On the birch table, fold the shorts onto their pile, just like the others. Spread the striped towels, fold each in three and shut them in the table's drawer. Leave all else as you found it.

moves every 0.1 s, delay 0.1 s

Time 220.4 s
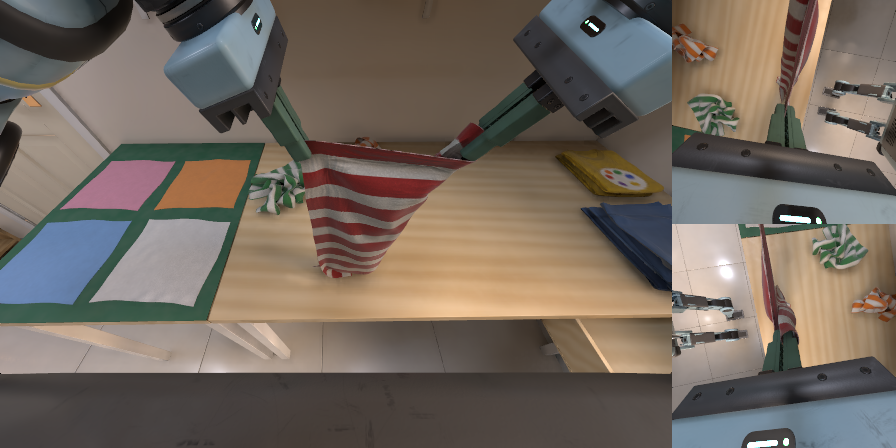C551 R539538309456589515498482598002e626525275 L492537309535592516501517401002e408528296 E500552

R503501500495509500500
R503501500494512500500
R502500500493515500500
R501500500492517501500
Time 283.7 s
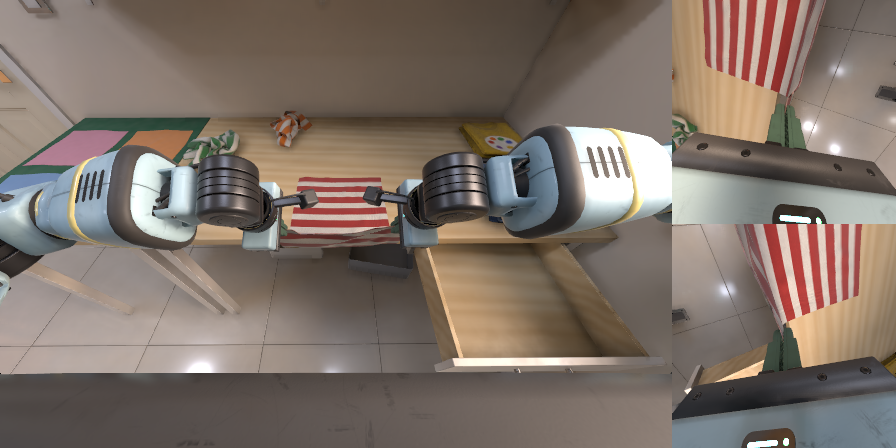C551 R534598328493591541499459591002e613536289 L472597326507591541500541409002e394554289 E500552

R500502518495500500500e494497504 L501502518496500500500
R500503518495500500500e492499505 L500503518495500500500
R499504518496500500500 L500504518495500499500
R500505518496500500500 L500506518496500499500
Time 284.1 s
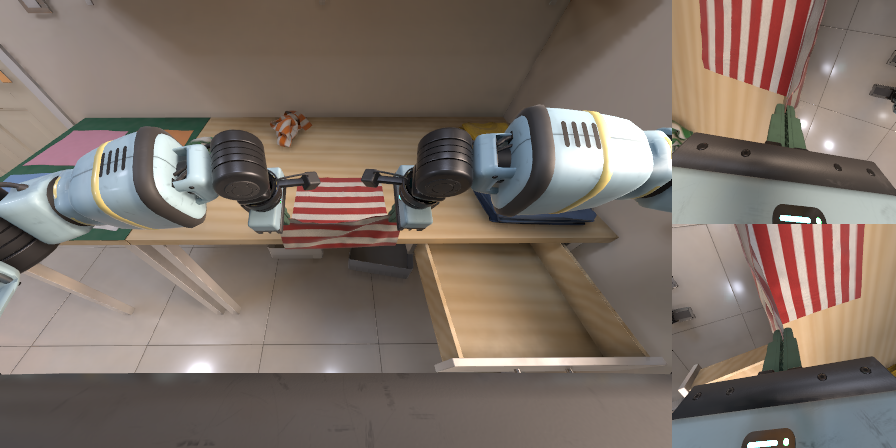C551 R534599336493594535500465594002e610535290 L472597334507594535500535406002e396553291 E500552

R500506517495500500500 L499507517496500500500
R500507517495500500500 L500507517496500500500
R499507517496500500500 L501507516496500500500
R500507516497500500500 L500508515496500500500
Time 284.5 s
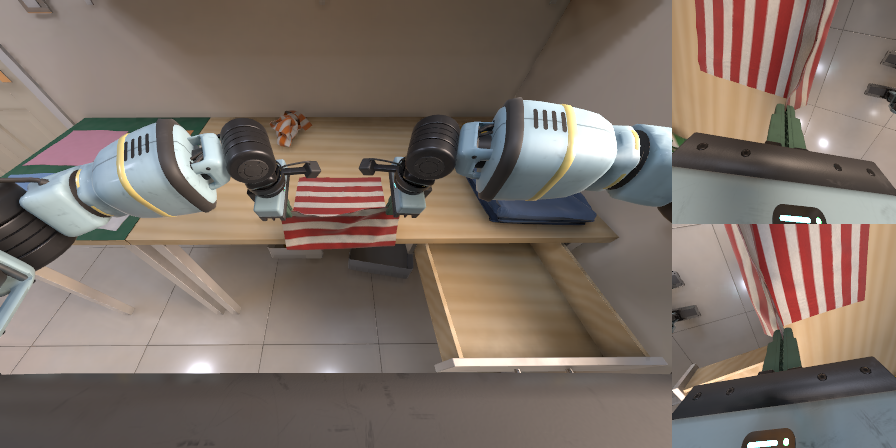C551 R534602343493596528499472596002e606537293 L472600342507596529501529404002e399554292 E500552

R500509515497500501500 L500509515497500500500
R500511515497500501500 L500511515497500500500
R500513515498500500500 L500513515497500500500
R499514514498500499500 L500514514498500500500
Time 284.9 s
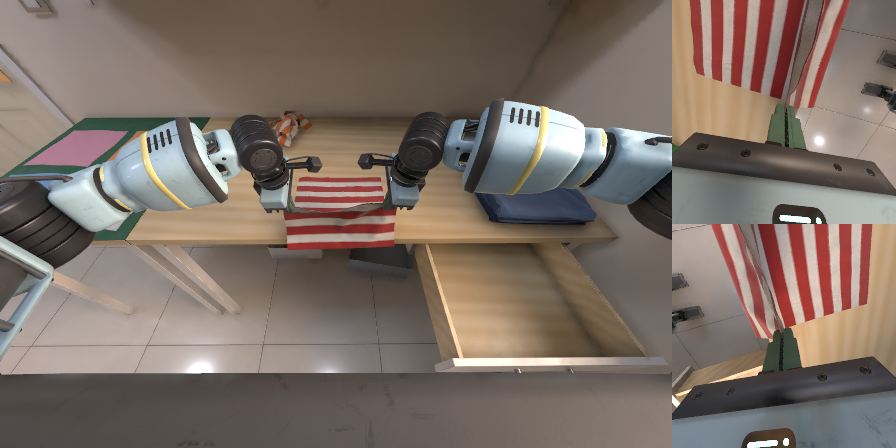C551 R534606350492597523500477597002e603540295 L472605348507597524501524403002e403556294 E500552

R500514514497500500500 L500514513498500500500
R500514513497500500500 L500515512497500500500
R500515512498500500500e488505505 L500515511
R499515511 L501515510499500500500
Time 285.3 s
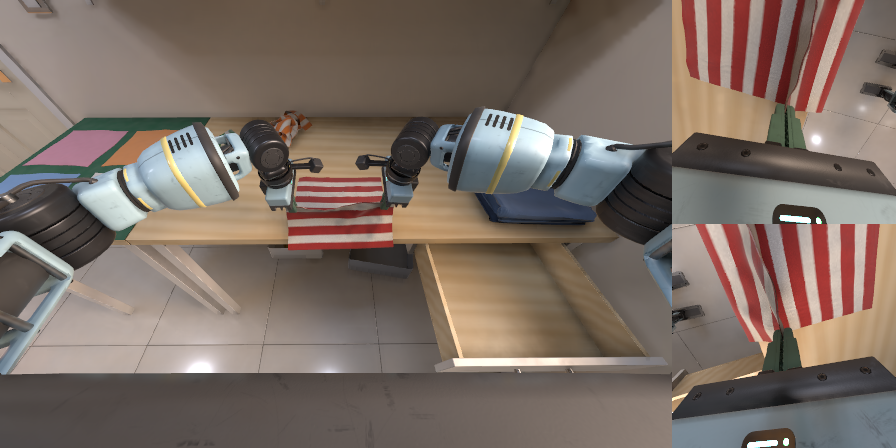C551 R534613356493598519499481598002e598544297 L472611354507598520500520402002e408558295 E500552

R500515510499500500500 L500516510499500500500
R500517509 L500517510499500500500
R500517509 L500517509e509504503
R500517508499500500500 L500517508499500500500
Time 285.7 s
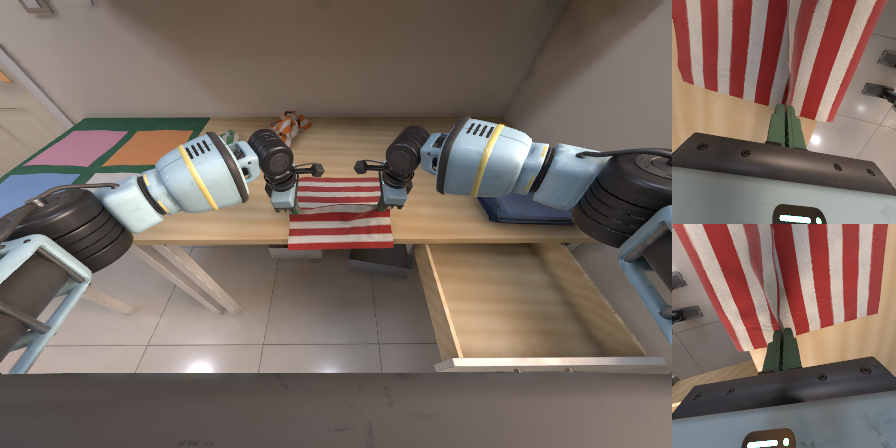C551 R534620360493598518499482598002e593547299 L472619359507598518501518402002e412561296 E500552

R500514507 L500513506
R500510505 L500511504
R500505502 L500506502
hold
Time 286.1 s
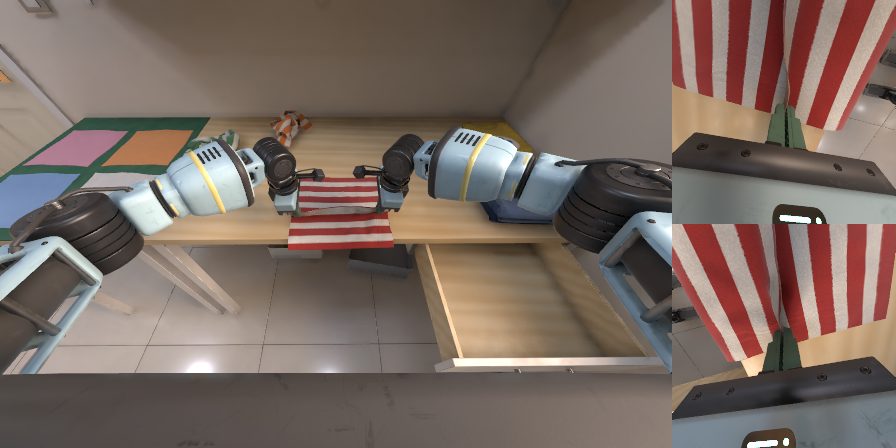C551 R534626363493598517499483598002e590551300 L472624361507598518500518402002e415564297 E500552

hold
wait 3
R500501498499500500500 L500500501499500500500
R500501496499500500510 L500500502499500500510
R500502497499500500506 L501500503499500500506
